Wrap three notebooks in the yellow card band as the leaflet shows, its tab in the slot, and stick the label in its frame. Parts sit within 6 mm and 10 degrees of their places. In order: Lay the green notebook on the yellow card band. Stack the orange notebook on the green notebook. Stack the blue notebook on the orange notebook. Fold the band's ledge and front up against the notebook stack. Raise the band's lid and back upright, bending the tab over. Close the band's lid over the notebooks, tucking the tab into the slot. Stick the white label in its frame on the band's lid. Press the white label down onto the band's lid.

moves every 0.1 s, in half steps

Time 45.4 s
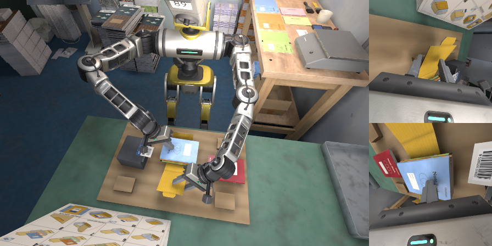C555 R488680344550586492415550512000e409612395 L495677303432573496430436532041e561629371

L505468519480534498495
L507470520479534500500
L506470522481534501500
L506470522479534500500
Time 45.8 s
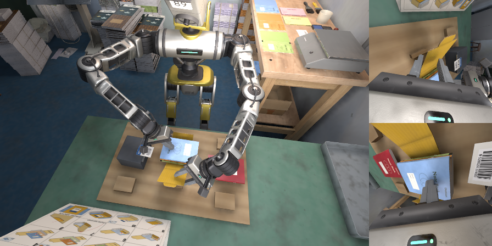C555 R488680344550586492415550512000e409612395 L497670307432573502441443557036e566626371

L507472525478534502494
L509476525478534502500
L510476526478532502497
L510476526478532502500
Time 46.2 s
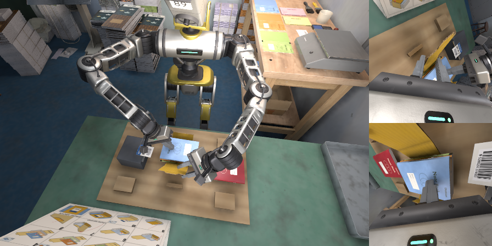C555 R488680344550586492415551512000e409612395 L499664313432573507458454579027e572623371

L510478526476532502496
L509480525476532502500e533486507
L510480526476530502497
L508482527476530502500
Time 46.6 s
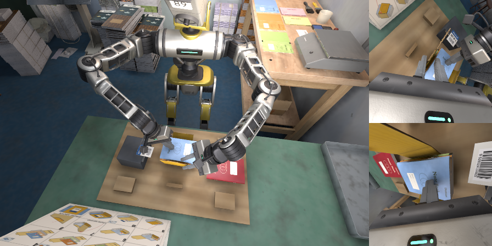C555 R488680344550586492415550512000e409612395 L500660318433573509477468592021e580621372

L508482527476530502497
L509484525475530500500
L508484523474530497496
L506486522476528498500
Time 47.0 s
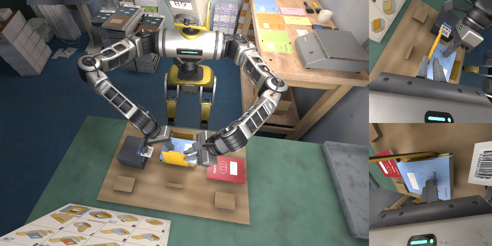C555 R488680344550586492415550512000e409612395 L503656324435575509501488599014e585619374

L505488519480524498495
L505492512487518499500
L502496505491510500500
hold
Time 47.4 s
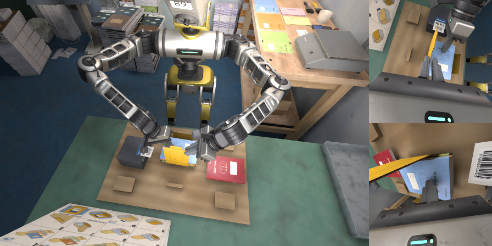C555 R488680344550586492415551512000e409612395 L503654327436577509514500599008e588619375

hold
hold
L501500498500500500493
hold
hold
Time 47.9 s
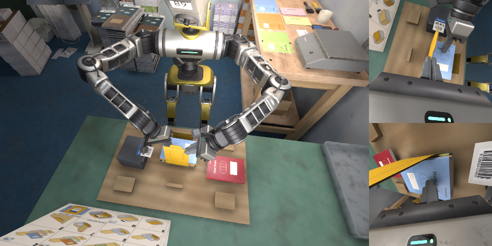C555 R488680344550586492415551512000e409612395 L503654327436577509515501599002e588619375

L499502497503500499500
hold
hold
hold
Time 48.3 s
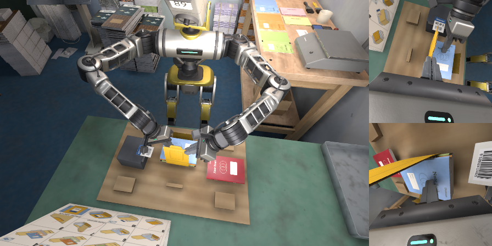C555 R488680344550586492415551512000e409612395 L503654327437577510515500599001e587619374

R497498501
R495480497
R481450485500502500500
R466426471500504500500
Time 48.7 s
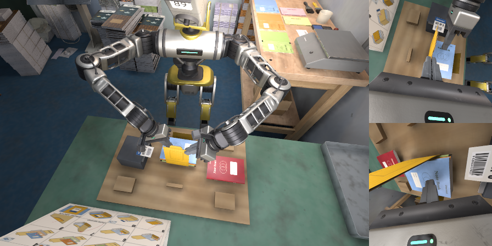C555 R485673342549587492414550513000e409610396 L503654327436577510515500599001e587619374

R456414459500504500500
R459412454
R472412448500502500500
R491416442
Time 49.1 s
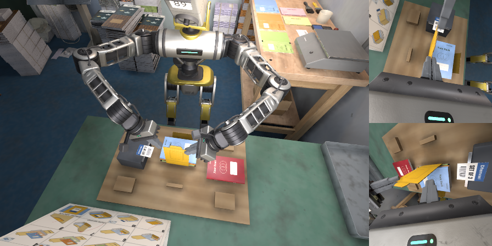C555 R478654332549586491415550515000e409605397 L503654327436577510515500599001e587619374

R519434449
R543456460
R557478477
R558494491
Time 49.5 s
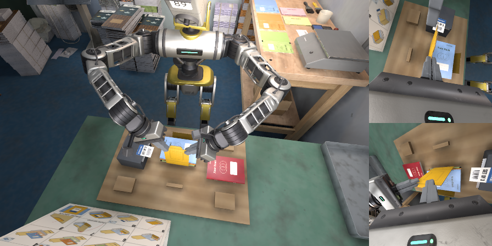C555 R487646325549587492415550515000e420601391 L503654327436577510515500599001e587618374

R547502506
R530504519
R517508528
R507512532e486488508
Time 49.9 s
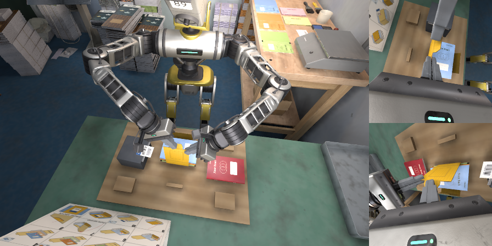C555 R493647329549587491415550515000e422600390 L503654327437577510515500599001e587618374

R506514531e485490510
R505512528e483498509
R503514520
R501516510
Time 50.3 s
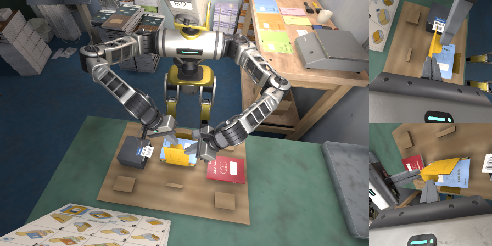C555 R494649334549586491415550515000e418599392 L503654327437577510515500599001e587618374

R500520504
R498522499
R498520495
R499516490
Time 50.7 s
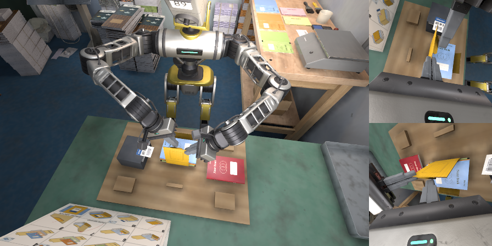C555 R494653333549587491415550515000e418601392 L503654327436577510515500599001e587618374

R498508487
R498504487
R498500495
R501498503
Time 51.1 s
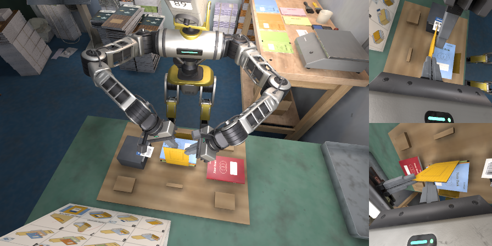C555 R493654332549587491415550515000e419602391 L503654327436577510515500599001e587618374

R502496517
R499496530
R486510538
R471532539
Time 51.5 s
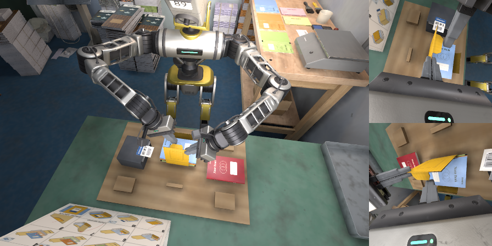C555 R492655338549587491415550515000e415601393 L503654327436577510515500599001e587618374

R457560536
R450580532
R458590525 L501502503
R471588518 L502502505500500500510
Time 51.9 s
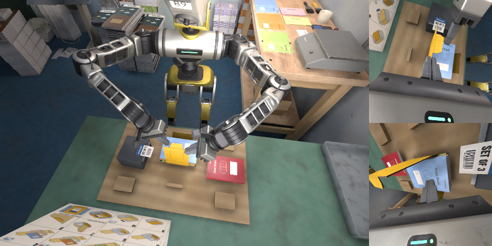C555 R483672344549587491415550515000e406608398 L503654327436577510515500599003e587618374

R485568510 L501502507500500500509
R494546506 L502500505500498500503
R499526502
R500514500 L501498503500500500500
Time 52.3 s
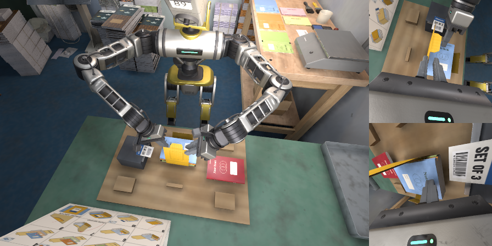C555 R482680345550586491415550515000e405613399 L504654328436577509514500599015e589619375

hold
hold
hold
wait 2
L501502514
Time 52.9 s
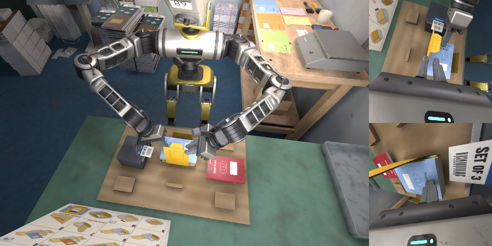C555 R482680345550586491415550515000e405613399 L504654329436577509515500599015e589619375

L501506535500502500520
L503512557
L502516570500502500540
L500520578
